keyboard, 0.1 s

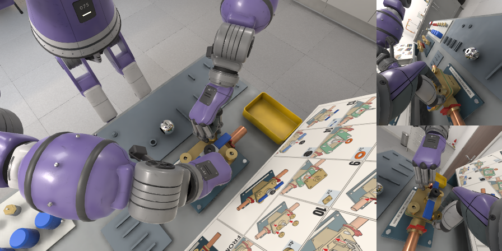R 31 506 137, 0 100 0, 85 0 53, 11, tips 17 29 124, 15 66 125, 7 43 66, -10 41 58. L 50 507 249, 26 91 -31, 77 -1 64, 11, tips 14 -28 124, 16 -65 125, 7 -43 69, -10 -40 61. Base. Camera 605, -2 88 48, 100 2 0

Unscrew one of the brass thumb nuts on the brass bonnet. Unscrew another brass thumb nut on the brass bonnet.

R> r1 q7 x11 middle 0 0 -1 L> r1 q8 x11 middle 0 0 -2 ring 0 0 -2
